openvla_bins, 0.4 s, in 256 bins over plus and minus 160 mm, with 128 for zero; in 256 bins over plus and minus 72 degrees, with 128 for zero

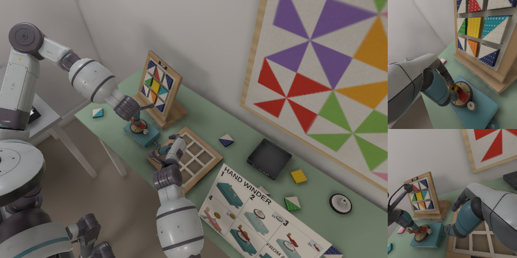R -124 57 1093, -51 -17 84, 77 -53 36, 27, tips 22 25 153, 22 91 155, 9 55 93. L -291 -48 1260, 4 58 82, 42 73 -54, 11, tips 22 -37 153, 23 -81 155, 9 -56 78. Base. Camera 1099, -2 -58 -81

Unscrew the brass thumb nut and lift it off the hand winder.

128 128 128 128 128 128 59 128 128 128 128 128 128 128 128 128 128 127 127 128 130 131 29 128 131 128 128 124 128 128 128 128 128 128 128
